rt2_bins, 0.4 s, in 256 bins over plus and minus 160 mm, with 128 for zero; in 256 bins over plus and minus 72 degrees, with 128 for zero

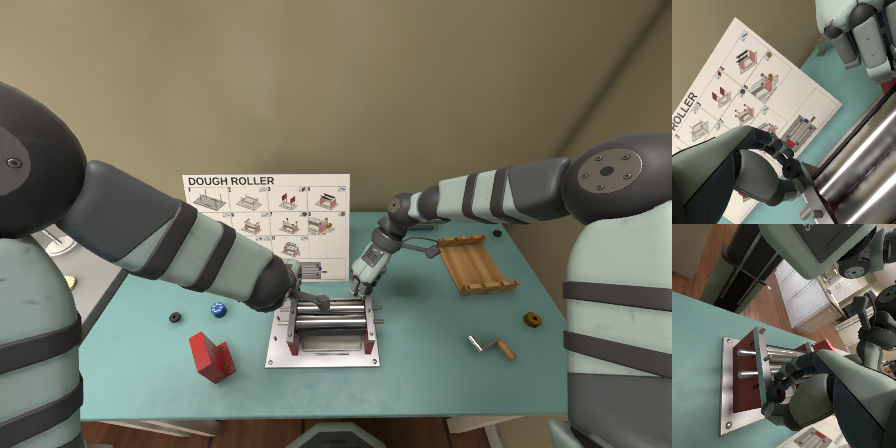R 423 -80 976, 1 1 -100, -65 76 0, 27, tips 13 20 104, 20 59 105, 5 59 105, -8 34 55. L 423 86 976, 0 1 -100, -100 0 0, 27, tips 13 -20 105, 20 -59 105, 5 -60 105, -8 -33 55. Base. Camera 135 -3 1481, 70 -1 -71, -2 -100 0

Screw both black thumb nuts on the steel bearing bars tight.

0 128 128 128 127 127 197 170 128 128 128 128 128 128 128 128 128 128 128 128 128 128 128 127 127 197 168 128 128 128 128 128 128 128 128 128 128 128 128 128 128 128
